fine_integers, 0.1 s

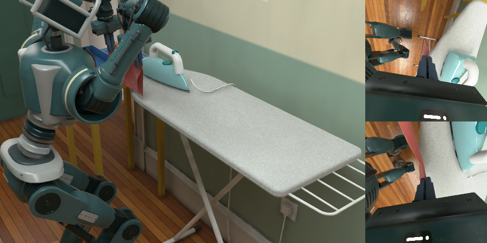R 309 -43 219, 13 0 -99, 99 0 13, 2. L 305 166 220, 12 -1 -99, 99 0 12, 2. Base. Camera -469 -1435 809, 51 73 -46, 82 -57 0
30891,-4303,21939,21580,21491,1377,218,30459,16619,22013,21549,21632,1193,215,0,0,0

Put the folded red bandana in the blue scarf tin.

30930,-4297,21922,21584,21497,1357,88,30498,16625,21991,21555,21641,1177,82,-95,3602,15
